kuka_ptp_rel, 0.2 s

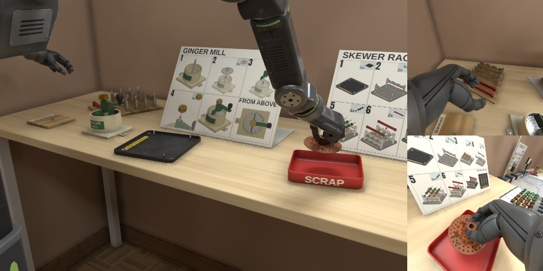R joints 74 99 -129 84 -7 -20 174, 311 -689 95, 50 8 -86, 14 -99 -1, 14, tips 13 25 104, 20 52 106, 5 50 105, -9 35 47, -18 34 43. L joints 54 56 -71 92 71 -25 55, 596 194 192, 8 -67 -74, -99 -11 0, 33, tips 13 -17 104, 20 -62 105, 6 -63 105, -8 -34 56, -18 -33 50. Torso joints 905. Base. Camera -610 -636 417, 91 25 -33, 25 -97 -3

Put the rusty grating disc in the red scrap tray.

R: PTP_REL {A1 2.48, A2 0.19, A3 -2.05, A4 -0.27, A5 0.47, A6 0.22, A7 -0.96}
R: GRIP(0.0)
L: PTP_REL {A1 -0.06, A2 0.01, A3 0.05, A4 0.02, A5 -0.03, A6 0.01, A7 0.00}
L: GRIP(32.9)
